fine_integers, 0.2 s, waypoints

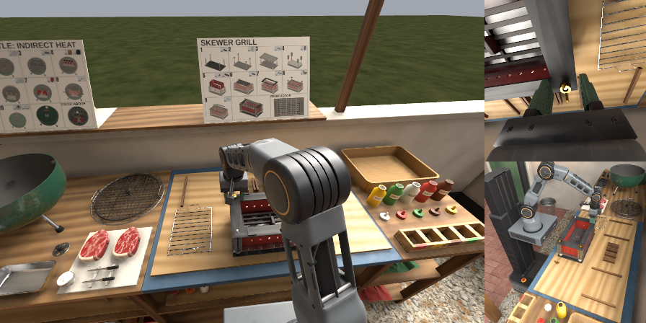R 499 144 166, 0 0 -100, -2 100 0, 46. Base. Camera 25 159 718, 77 -7 -63, -9 -100 0
49861,14449,16599,253,-31393,8,4588,0,0,0

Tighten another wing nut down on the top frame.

48224,15213,17491,258,-31392,8,4588,0,0,2
